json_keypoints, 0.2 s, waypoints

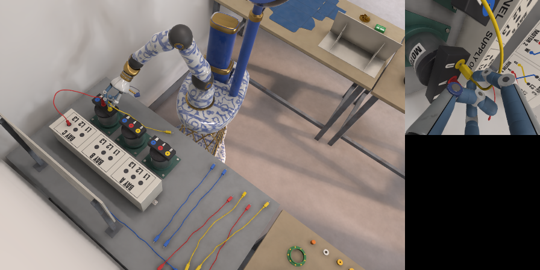R 360 -362 191, 75 -24 -62, 59 -19 79, 15, tips 0 27 99, 10 3 143, -9 3 142. Base. Camera 1003 319 1488, -47 -13 -87, -42 91 8
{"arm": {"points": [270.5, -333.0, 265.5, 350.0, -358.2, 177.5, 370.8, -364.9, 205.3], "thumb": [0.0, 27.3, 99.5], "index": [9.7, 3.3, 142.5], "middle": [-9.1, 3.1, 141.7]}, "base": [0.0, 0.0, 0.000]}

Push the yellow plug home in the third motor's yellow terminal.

{"arm": {"points": [272.3, -334.1, 248.5, 354.8, -360.5, 164.5, 369.1, -365.0, 183.6], "thumb": [0.0, 27.2, 99.5], "index": [-5.0, -1.5, 132.9], "middle": [4.6, -2.7, 132.6]}, "base": [-0.1, -0.4, 0.000]}
